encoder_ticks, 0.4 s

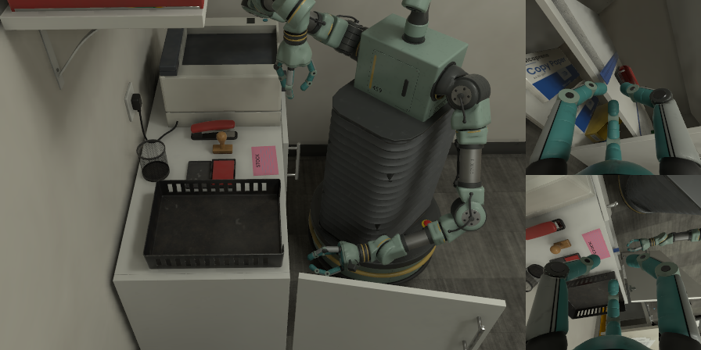R joints 124 26 -86 90 -111 138 108, 437 -116 1048, 0 0 -100, 0 100 0, 44, tips 0 -30 146, 26 15 147, -26 15 147. L joints 19 30 -60 76 -136 -22 2, 528 78 510, 75 -65 -12, 9 -8 99, 24, tips 0 20 146, 17 -10 146, -17 -10 147. Torso joints 167. Camera 1306 623 1876, -50 -49 -72, -70 72 -1
3461,2348,1072,3075,791,3618,3274,44,0,-30,146,26,15,147,-26,15,147,2264,2392,1366,2910,505,1792,2076,24,0,20,146,17,-10,146,-17,-10,147,167

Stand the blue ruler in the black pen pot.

3461,2348,1072,3075,790,3618,3274,44,0,-29,146,26,15,147,-26,15,147,2346,2293,1288,2702,501,1692,2175,24,0,20,147,17,-10,147,-17,-10,147,167
